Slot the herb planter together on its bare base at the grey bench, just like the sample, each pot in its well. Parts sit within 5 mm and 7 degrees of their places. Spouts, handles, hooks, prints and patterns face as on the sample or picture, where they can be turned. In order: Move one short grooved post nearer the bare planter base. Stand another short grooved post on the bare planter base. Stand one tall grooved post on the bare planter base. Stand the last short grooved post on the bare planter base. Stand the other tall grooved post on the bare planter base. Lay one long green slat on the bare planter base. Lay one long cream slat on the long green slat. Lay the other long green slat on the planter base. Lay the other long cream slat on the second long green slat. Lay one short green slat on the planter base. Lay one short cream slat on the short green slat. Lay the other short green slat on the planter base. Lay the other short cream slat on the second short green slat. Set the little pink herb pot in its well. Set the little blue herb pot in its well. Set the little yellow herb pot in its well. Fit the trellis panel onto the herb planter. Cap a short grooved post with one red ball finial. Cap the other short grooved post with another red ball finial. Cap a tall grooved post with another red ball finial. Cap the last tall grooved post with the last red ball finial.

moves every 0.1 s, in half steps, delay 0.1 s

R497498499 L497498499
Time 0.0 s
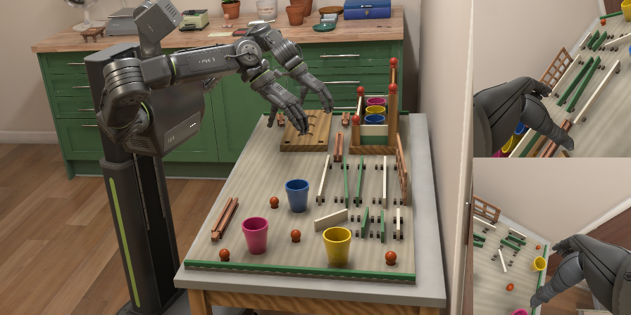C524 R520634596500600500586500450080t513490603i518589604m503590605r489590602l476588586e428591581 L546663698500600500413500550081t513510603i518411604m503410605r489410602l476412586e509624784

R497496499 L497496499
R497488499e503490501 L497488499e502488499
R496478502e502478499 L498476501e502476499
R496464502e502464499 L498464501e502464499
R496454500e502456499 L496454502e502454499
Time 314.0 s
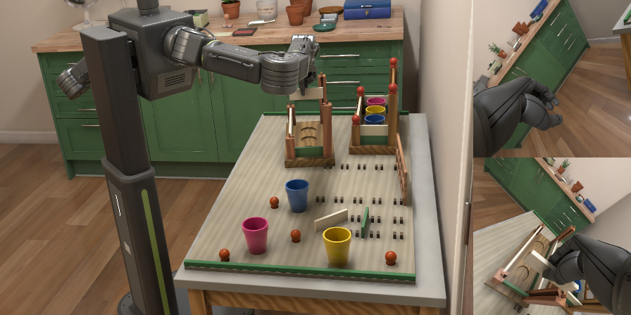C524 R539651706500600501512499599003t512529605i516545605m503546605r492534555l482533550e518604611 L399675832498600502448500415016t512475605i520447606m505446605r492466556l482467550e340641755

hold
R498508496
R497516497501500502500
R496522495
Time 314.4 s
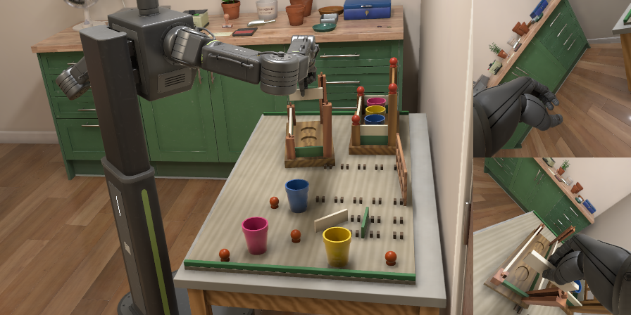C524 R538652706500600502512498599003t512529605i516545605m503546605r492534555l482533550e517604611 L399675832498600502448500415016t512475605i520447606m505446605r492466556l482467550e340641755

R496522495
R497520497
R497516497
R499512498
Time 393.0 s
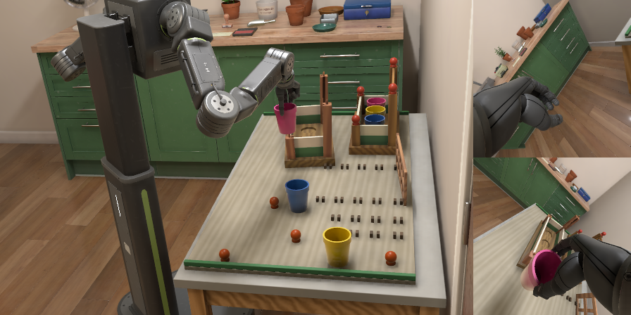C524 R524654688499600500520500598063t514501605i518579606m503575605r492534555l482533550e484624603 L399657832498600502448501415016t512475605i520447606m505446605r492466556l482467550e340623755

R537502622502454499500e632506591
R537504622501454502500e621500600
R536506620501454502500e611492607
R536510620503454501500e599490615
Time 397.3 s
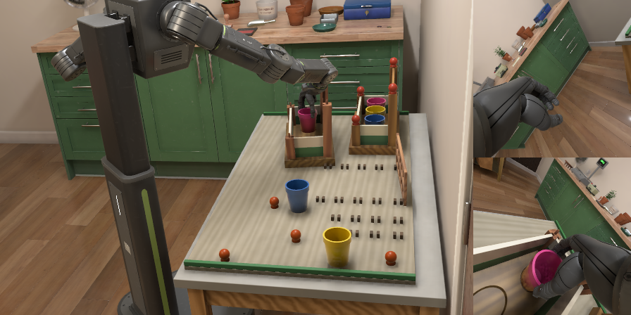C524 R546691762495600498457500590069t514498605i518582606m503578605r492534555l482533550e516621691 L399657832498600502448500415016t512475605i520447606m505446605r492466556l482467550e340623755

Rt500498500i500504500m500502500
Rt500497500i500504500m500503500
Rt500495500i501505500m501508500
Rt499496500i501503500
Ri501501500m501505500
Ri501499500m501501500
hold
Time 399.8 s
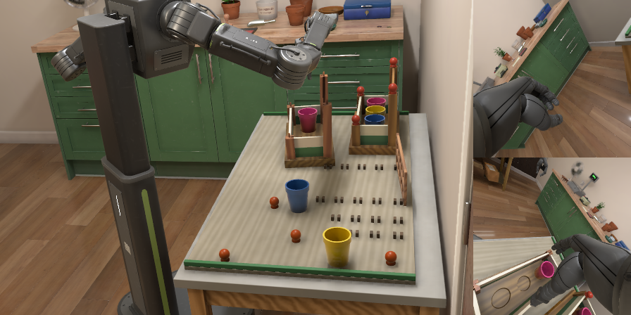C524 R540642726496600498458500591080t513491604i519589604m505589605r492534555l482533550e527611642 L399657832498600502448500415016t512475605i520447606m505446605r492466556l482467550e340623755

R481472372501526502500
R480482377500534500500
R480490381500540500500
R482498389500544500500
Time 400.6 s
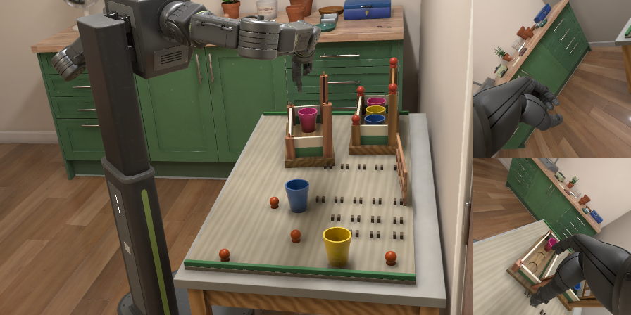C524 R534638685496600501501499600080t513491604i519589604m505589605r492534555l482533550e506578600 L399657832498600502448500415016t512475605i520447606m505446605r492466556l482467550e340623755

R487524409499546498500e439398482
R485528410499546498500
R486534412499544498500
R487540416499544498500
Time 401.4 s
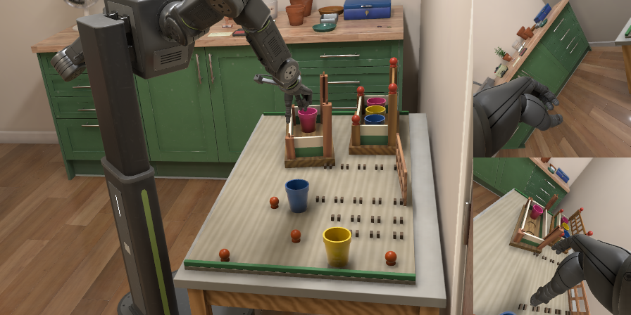C524 R529651655498600503554499584080t513491604i519589604m505589605r492534555l482533550e493548598 L399657832498600502448501415016t512475605i520447606m505446605r492466556l482467550e340623755

R490566432497544497500
R490572436497544499500
R491576442497546499500
R493580451497546499500
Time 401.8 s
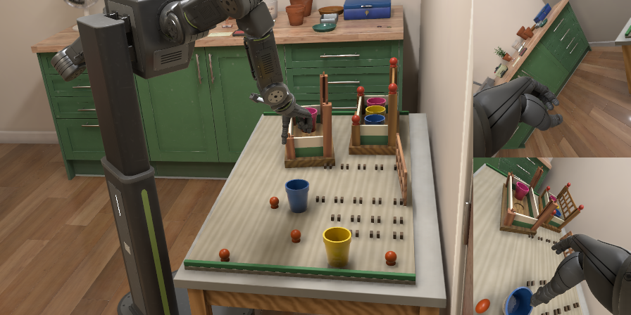C524 R527664643499600502575499566080t513491604i519589604m505589605r492534555l482533550e498550601 L399657832498600502448500415016t512475605i520447606m505446605r492466556l482467550e340623755

R491584458497544499500
R492586464497544499500
R493584470497542499500
R495572476497536499500
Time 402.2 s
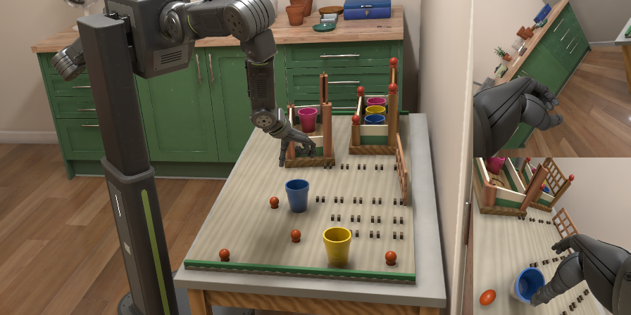C524 R526679635500600501590500543080t513491604i519589604m505589605r492534555l482533550e502564598 L399657832498600502448500415016t512475605i520447606m505446605r492466556l482467550e340623755

R497554484497528499500
R498530492
hold
R500502500500502500500
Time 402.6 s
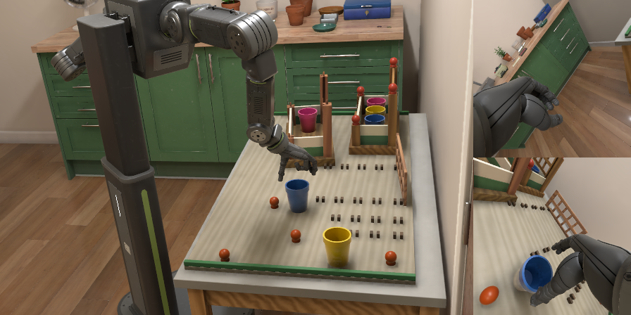C524 R525688632500600500596500529080t513491604i519589604m505589605r492534555l482533550e503575597 L399657832498600502448500415016t512475605i520447606m505446605r492466556l482467550e340623755

R499500503
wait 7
R501500502
hold
hold
R501498502
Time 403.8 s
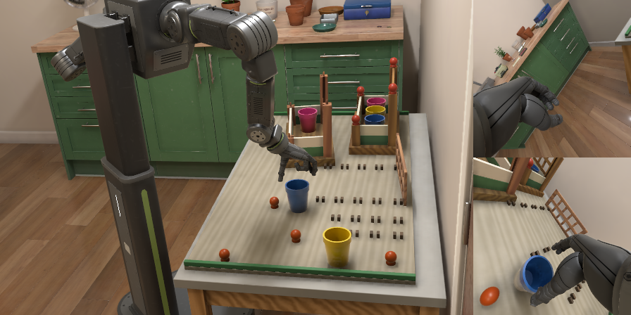C524 R525688633500600500596500528080t513491604i519589604m505589605r492534555l482533550e503575597 L399657832498600502448500415016t512475605i520447606m505446605r492466556l482467550e340623755

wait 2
R500520504
R501538506
R500548504
R499542503
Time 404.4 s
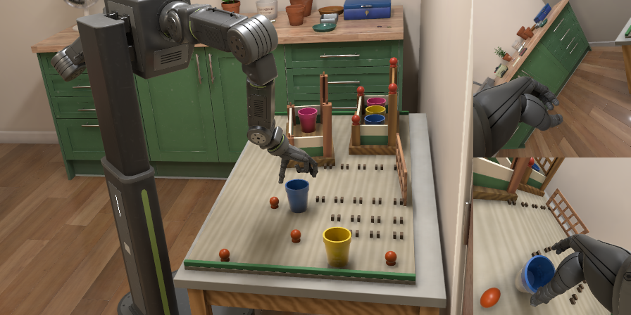C524 R526692634500600500596500528080t513491604i519589604m505589605r492534555l482533550e503581597 L399657832498600502448500415016t512475605i520447606m505446605r492466556l482467550e340623755

R498526501
R498512501
hold
hold
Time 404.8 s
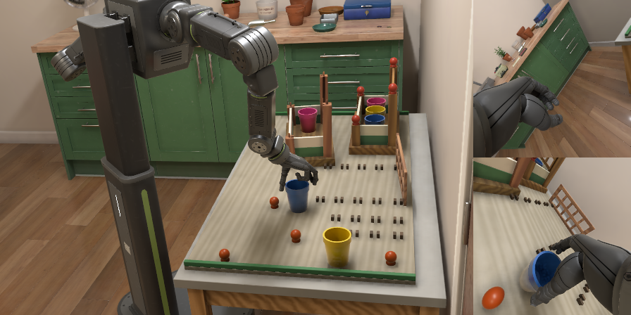C524 R526696634500600500596500528080t513491604i519589604m505589605r492534555l482533550e502584597 L399657832498600502448500415016t512475605i520447606m505446605r492466556l482467550e340623755

hold
Rt501508501i499499500m498491501
Ri499498500
Rt501508501i499498501m498491501
Rt501505500i499496501m500493500
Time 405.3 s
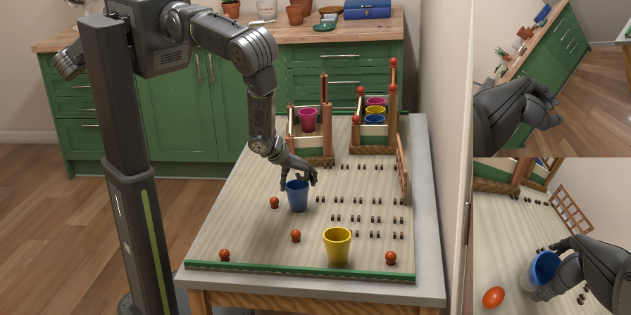C524 R526696634500600500596500528074t514498605i519587605m504581606r492534555l482533550e502584597 L399657832498600502448500415016t512475605i520447606m505446605r492466556l482467550e340623755

Rt501506500
Rt501505500i500499500m500496499
Rt501505500i500499500m500496499
Rt501505500i500498500
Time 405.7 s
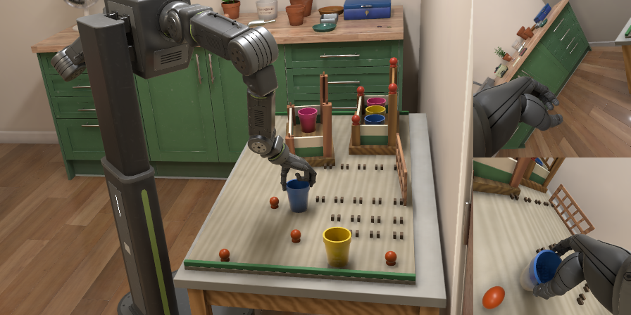C524 R525696634500600500596500528066t515501604i518584606m503577606r492534555l482533550e502584597 L399657832498600502448501415016t512475605i520447606m505446605r492466556l482467550e340623755

Rt500505500m500494499
Rt499505500i500498500m500493499
Rt498505500i500497500m500492499
Rt497505501i500497500m500491499
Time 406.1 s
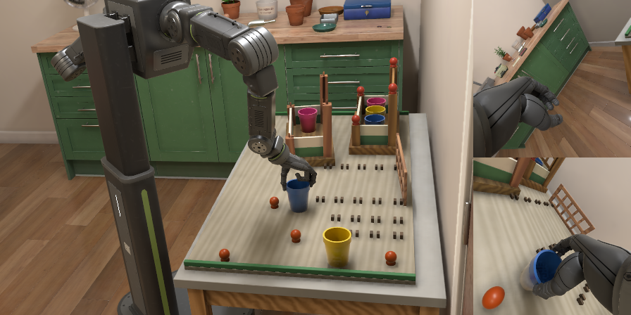C524 R526697634500600500596500528064t516502604i518581606m503576605r492534555l482533550e502584597 L399657832498600502448500415016t512475605i520447606m505446605r492466556l482467550e340623755

hold
R500496500
R500480500
R498462501
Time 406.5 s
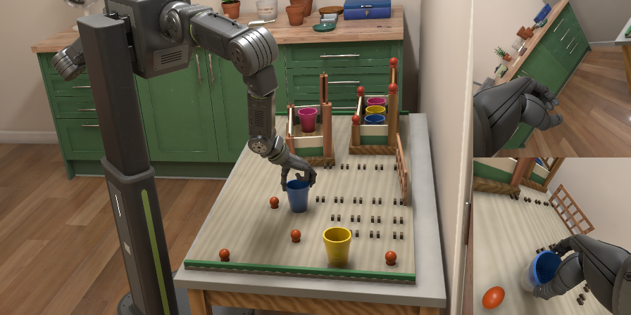C524 R526696634500600500596500528063t514500605i518578606m503574605r492534555l482533550e503584597 L399657832498600502448500415016t512475605i520447606m505446605r492466556l482467550e340623755

R498448501
R498444501
R501460502
R501478502
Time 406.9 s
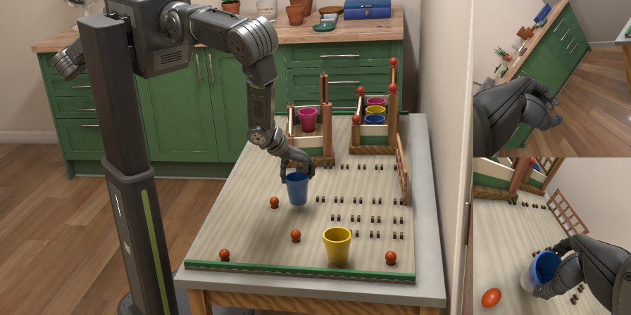C524 R525689634500600500596500528063t514500605i518578606m503574605r492534555l482533550e503577597 L399657832498600502448501415016t512475605i520447606m505446605r492466556l482467550e340623755

hold
R500498500
hold
hold
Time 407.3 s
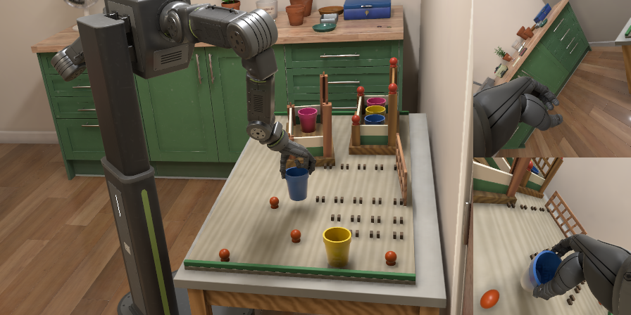C524 R526686634500600500596500528063t514500605i518578606m503574605r492534555l482533550e503574597 L399657832498600502448500415016t512475605i520447606m505446605r492466556l482467550e340623755

hold
R501480511500496500500
R504460522500490500500
R507434543500484500500
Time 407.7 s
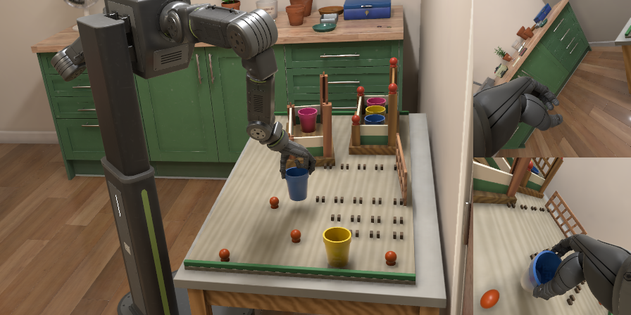C524 R526686634500600500596500529063t514500605i518578606m503574605r492534555l482533550e503574597 L399657832498600502448501415016t512475605i520447606m505446605r492466556l482467550e340623755

R512420563500480500500
R514418582501476502500
R516428596503476501500
R518442606503474501500e514490516
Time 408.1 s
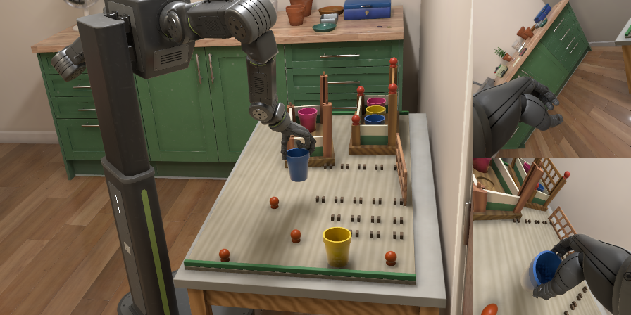C524 R528673644500600500592500539063t514500605i518578606m503574605r492534555l482533550e503564599 L399657832498600502448501415016t512475605i520447606m505446605r492466556l482467550e340623755

R521454612502476499500e522510514
R521466616502476499500e525536511
R522474620502476499500
R521482622503476501500
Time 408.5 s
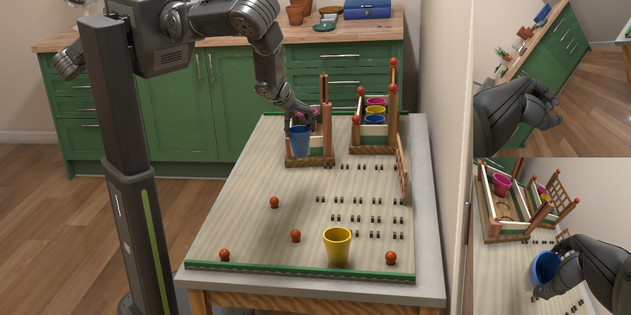C524 R532664666500600500584500554063t514500605i518578606m503574605r492534555l482533550e507568601 L399657832498600502448500415016t512475605i520447606m505446605r492466556l482467550e340623755

R524486619503476501500
R523494617503476501500e469712504
R522498618504476500500e479708541
R520504625504474500500e502676576
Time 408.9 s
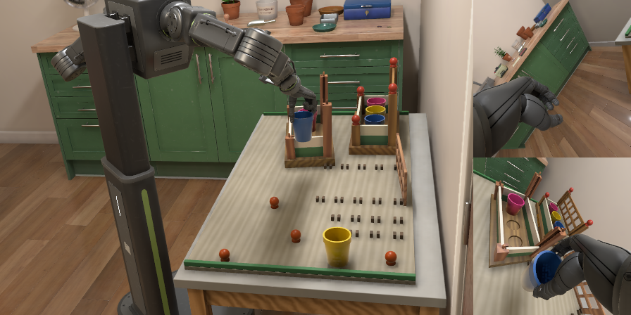C524 R536662684499600501577500564063t514500605i518578606m503574605r492534555l482533550e504591600 L399657832498600502448500415016t512475605i520447606m505446605r492466556l482467550e340623755

R519510626502474499500e519638597
R520518623502474499500e527606606
R518526615502476499500e526582605
R515526594502480499500e521556587
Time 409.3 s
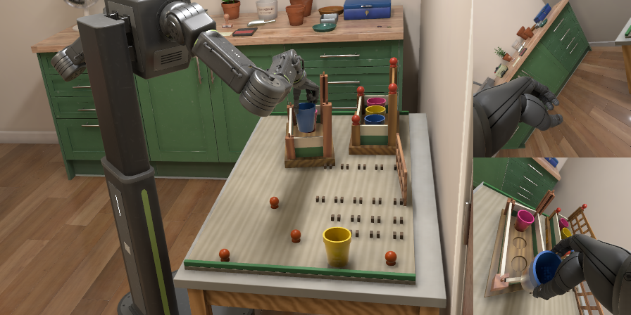C524 R539664706498600502565500576063t514500605i518578606m503574605r492534555l482533550e506619615 L399657832498600502448500415016t512475605i520447606m505446605r492466556l482467550e340623755

R511522567502486499500
R506514537
hold
hold
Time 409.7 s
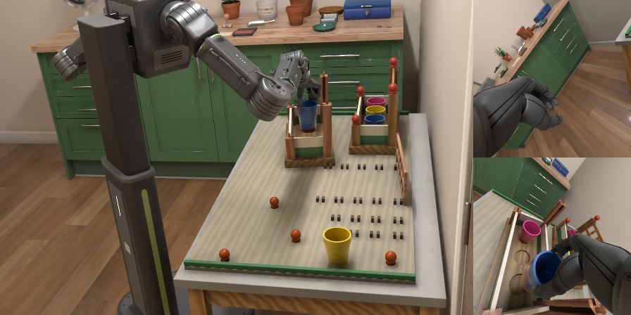C524 R542668721497600502557500582063t514500605i518578606m503574605r492534555l482533550e509627628 L399657832498600502448500415016t512475605i520447606m505446605r492466556l482467550e340623755

hold
hold
hold
R498498496
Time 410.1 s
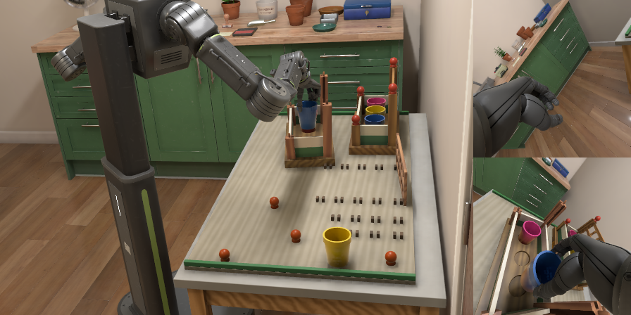C524 R542668721498600503558499582063t514500605i518578606m503574605r492534555l482533550e509627628 L399657832498600502448500415016t512475605i520447606m505446605r492466556l482467550e340623755

R497498495
hold
hold
hold
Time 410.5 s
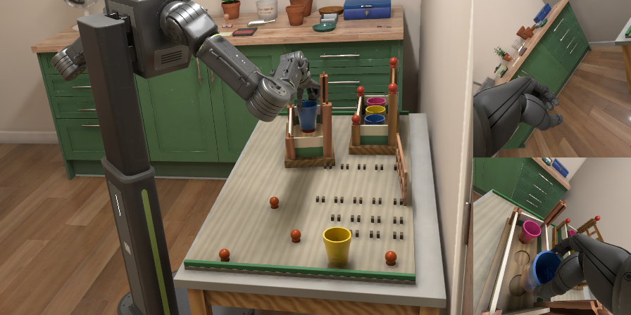C524 R542668720498600503558499582063t514500605i518578606m503574605r492534555l482533550e509627628 L399657832498600502448500415016t512475605i520447606m505446605r492466556l482467550e340623755

hold
R500520500500498500500
R500544500
R498568501
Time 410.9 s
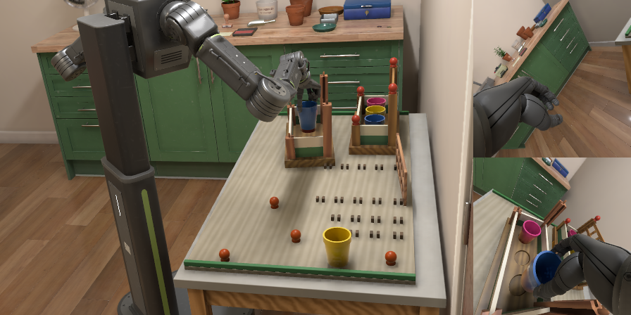C524 R542669720498600503557499582063t514500605i518578606m503574605r492534555l482533550e509627628 L399657832498600502448500415016t512475605i520447606m505446605r492466556l482467550e340623755

R497578499
R499580498
R499576498
R499560498
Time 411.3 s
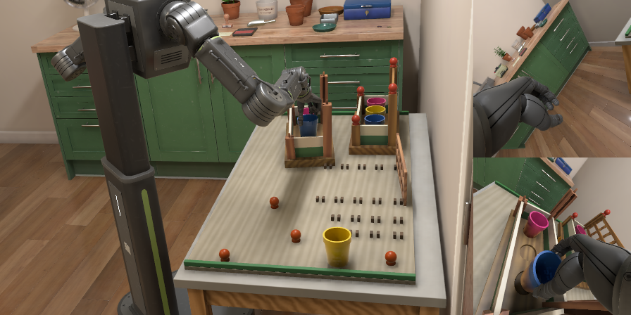C524 R542684721497600503557499582063t514500605i518578606m503574605r492534555l482533550e505632630 L399657832498600502448500415016t512475605i520447606m505446605r492466556l482467550e340623755

R497542499
hold
hold
R499500498
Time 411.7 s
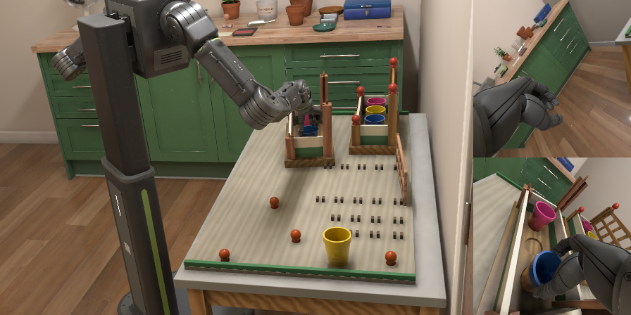C524 R542691721498600503557499582063t514500605i518578606m503574605r492534555l482533550e504634631 L399657832498600502448500415016t512475605i520447606m505446605r492466556l482467550e340623755

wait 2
Rt499501500i500498500m501500500
Rt500499500i501500500m500499500
Ri500502500m500501500
Rt500498500i500503500m500501500
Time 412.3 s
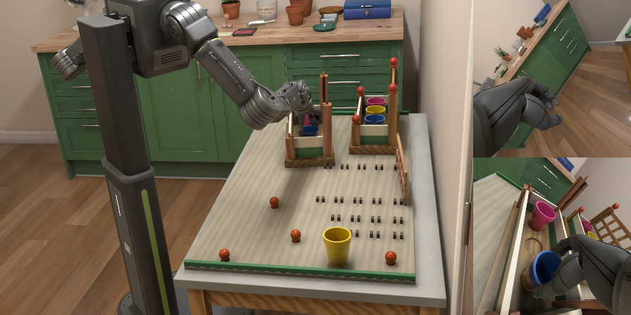C524 R542691721498600503557499582064t513499605i518577606m503575605r492534555l482533550e504634631 L399657832498600502448500415016t512475605i520447606m505446605r492466556l482467550e340623755

Rt500498500i499503500m500502500
Rt500497500i500503500m500503500
Rt500496500i501505500m500509500
Ri501503500m501508500
Ri501501500m502505500
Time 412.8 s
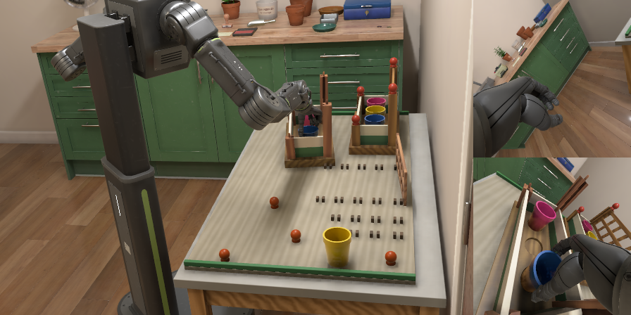C524 R542691721498600503557499582076t513494605i518585606m503582605r492534555l482533550e504634631 L399657832498600502448500415016t512475605i520447606m505446605r492466556l482467550e340623755

Rt499500500i501500500
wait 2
R499476498t500497499i500503499m501504500
R498450496
R500418487
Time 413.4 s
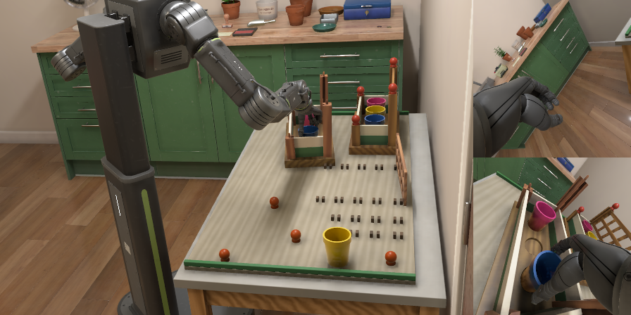C524 R542689721498600503557499582080t512492604i520586605m505587605r492534555l482533550e504633630 L399657832498600502448500415016t512475605i520447606m505446605r492466556l482467550e340623755

R500400471m500501500
R500388453
R497384437
R500388423
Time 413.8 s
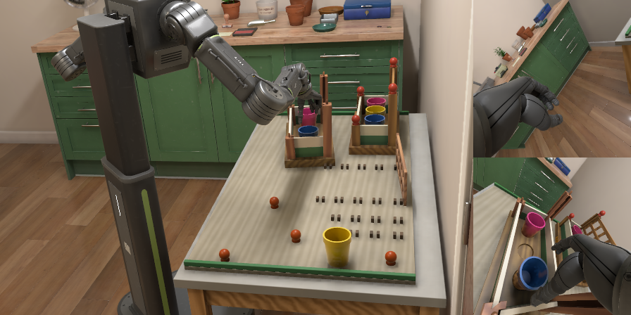C524 R542672715498600503557499582080t513491604i519588605m505589605r492534555l482533550e508623621 L399657832498600502448500415016t512475605i520447606m505446605r492466556l482467550e340623755

R500396410
R501408398
R502418389
R501428383
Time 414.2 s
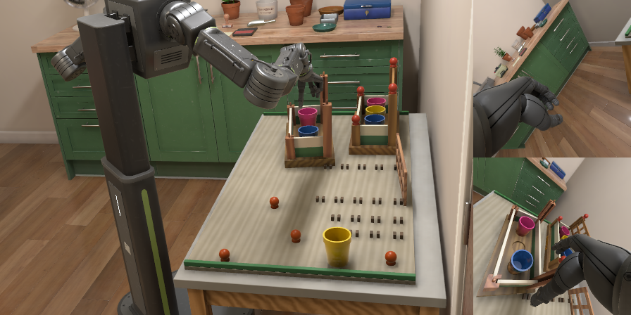C524 R543656701498600503557499582080t513491604i519588605m505589605r492534555l482533550e508608609 L399657832498600502448500415016t512475605i520447606m505446605r492466556l482467550e340623755

R500438381e482222462
R498446377499502503500e468230502
R500454372501506502500e453264533
R501462365501512502500e459292568
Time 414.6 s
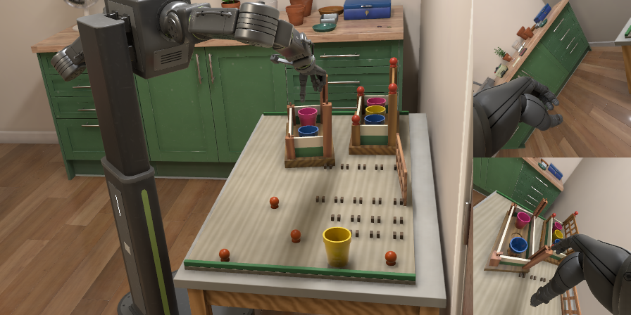C524 R542644681498600503557499582080t513491604i519588605m505589605r492534555l482533550e505564600 L399657832498600502448501415016t512475605i520447606m505446605r492466556l482467550e340623755

R504468361500516500500e477324597
R504476361497522499500e484372589
R505484363497528499500
R505494363497534499500
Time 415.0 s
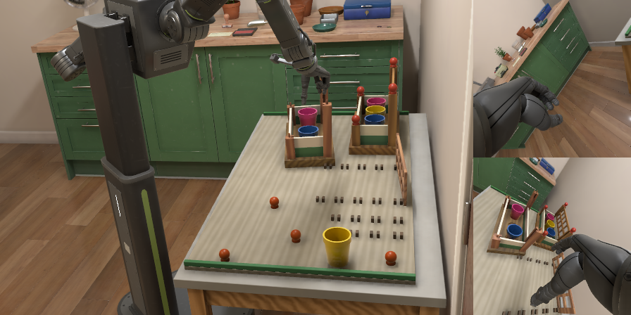C524 R542638657498600504564499577080t513491604i519588605m505589605r492534555l482533550e499532613 L399657832498600502448501415016t512475605i520447606m505446605r492466556l482467550e340623755

R503502360498540501500
R502508358498544501500
R501516360497546499500
R500524363497546499500e492522473
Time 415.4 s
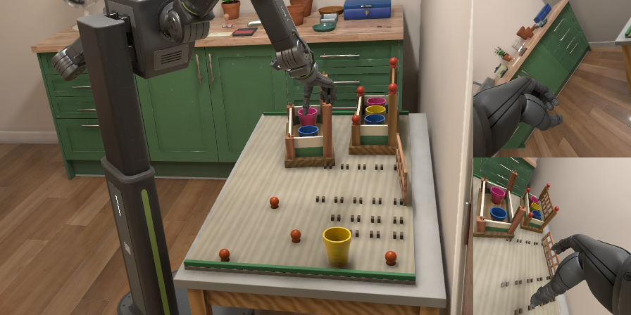C524 R543638633499600504580499560080t513491604i519588605m505589605r492534555l482533550e495528615 L399657832498600502448500415016t512475605i520447606m505446605r492466556l482467550e340623755

R502532367497546499500
R502540367496546502500
R504548370496546502500
R501558374496546502500
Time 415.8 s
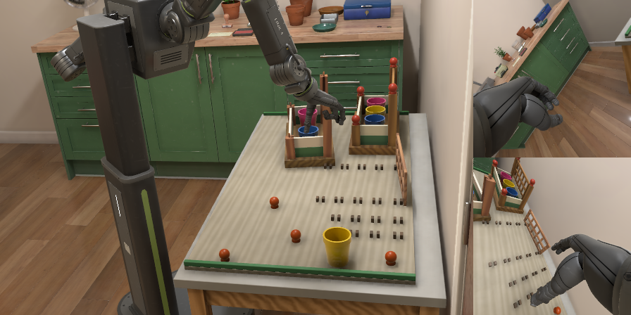C524 R544644606500600503595499533080t513491604i519588605m505589605r492534555l482533550e495535608 L399657832498600502448500415016t512475605i520447606m505446605r492466556l482467550e340623755

R501566378497548499500
R500578385497548499500
R501586394496546500500
R502598404496546502500
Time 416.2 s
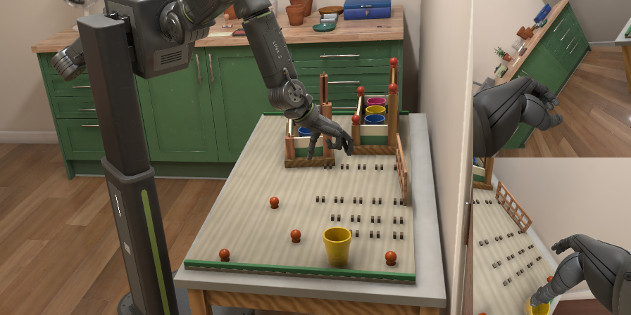C524 R544656585501600503600499505080t513491604i519588605m505589605r492534555l482533550e497548600 L399657832498600502448501415016t512475605i520447606m505446605r492466556l482467550e340623755

R502606413496548502500
R500616425496548502500
R499616436496546500500
R500602452497538499500
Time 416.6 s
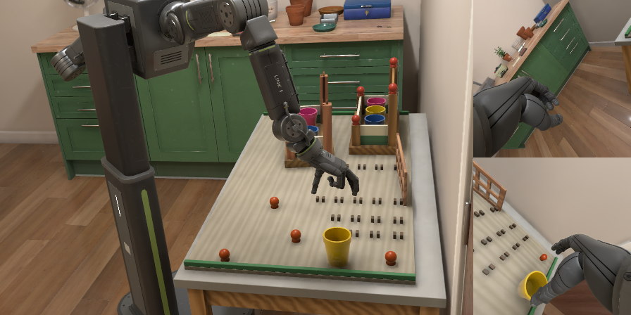C524 R544675569500600501597500476080t513491604i519588605m505589605r492534555l482533550e500567596 L399657832498600502448501415016t512475605i520447606m505446605r492466556l482467550e340623755

R500580467497530499500
R498548481
R497524493498508501500
hold
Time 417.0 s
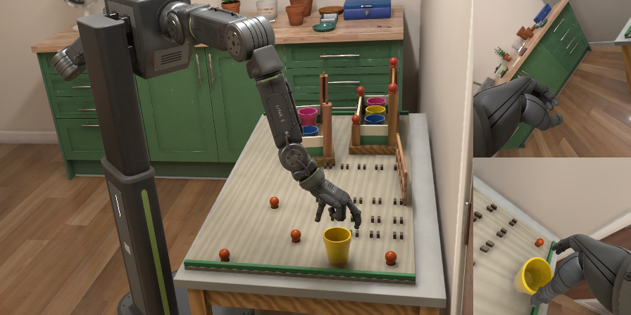C524 R544687564501600501592500461080t513491604i519588605m505589605r492534555l482533550e501577596 L399657831498600502448501415016t512475605i520447606m505446605r492466556l482467550e340623755

hold
R501500502
hold
hold
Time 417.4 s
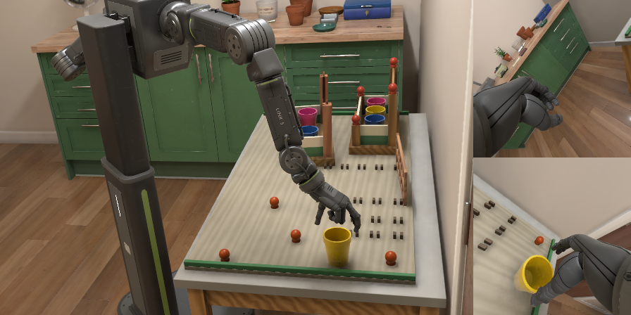C524 R544688563500600500592500460080t513491604i519588605m505589605r492534555l482533550e501578596 L399657832498600502448501415016t512475605i520447606m505446605r492466556l482467550e340623755

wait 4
R500498504
hold
hold
hold
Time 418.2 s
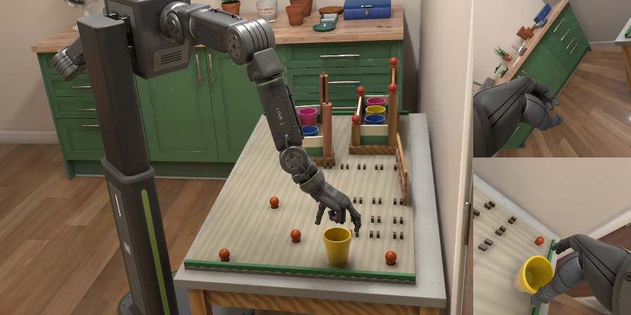C524 R544688564500600500592500460080t513491604i519588605m505589605r492534555l482533550e501578596 L399657832498600502448501415016t512475605i520447606m505446605r492466556l482467550e340623755

R500518504
R501536506
R503546505498500501500
R501540502
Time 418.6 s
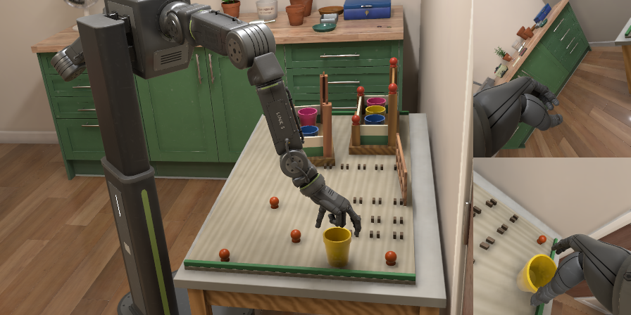C524 R544692564500600500592500460080t513491604i519588605m505589605r492534555l482533550e501581596 L399657832498600502448501415016t512475605i520447606m505446605r492466556l482467550e340623755

R501526502
R498510501
hold
hold
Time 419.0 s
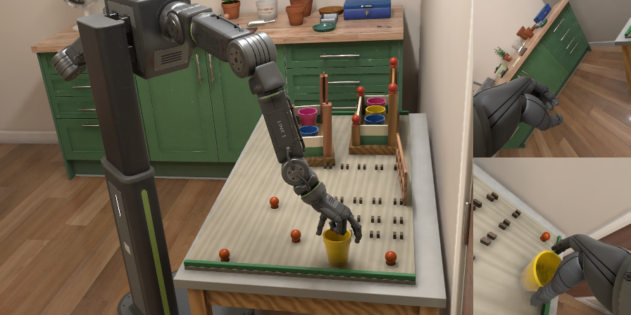C524 R545696564500600500592500460080t513491604i519588605m505589605r492534555l482533550e501586597 L399657832498600502448501415016t512475605i520447606m505446605r492466556l482467550e340623755

hold
Rt502507501i498499500m498495500
Rt502508501i499497501m498491501
Rt502509501m498491501
Rt501506500i500497500m499491500
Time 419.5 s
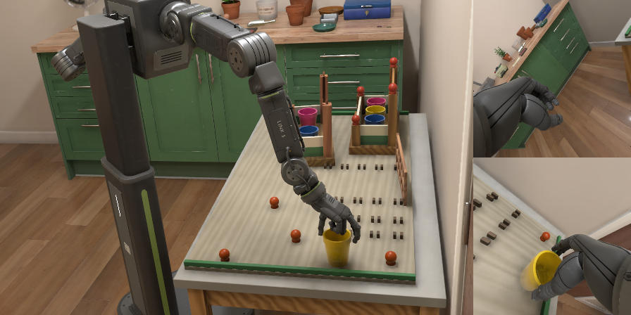C524 R545696564500600500592500460074t514497605i518586605m504582606r492534555l482533550e501586597 L399657832498600502448501415016t512475605i520447606m505446605r492466556l482467550e340623755

Ri499500500
Rt500503500i500499500m500496499
Ri500497500m501495499
Rt499503500i500499500m501494499
Rt499505500i500498500m501492499
